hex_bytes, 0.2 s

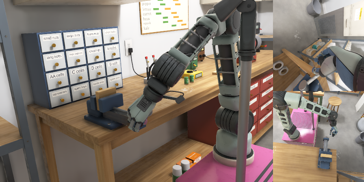R -15 332 766, -21 77 60, -67 34 -66, 16, tips 12 25 104, 20 54 105, 5 54 105, -8 34 56, -17 33 50. Camera 1297, -2 27 96, 100 7 0

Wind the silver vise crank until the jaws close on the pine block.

8228007DD800800800AC07FF79A8008008618008008597FE800800800800800800
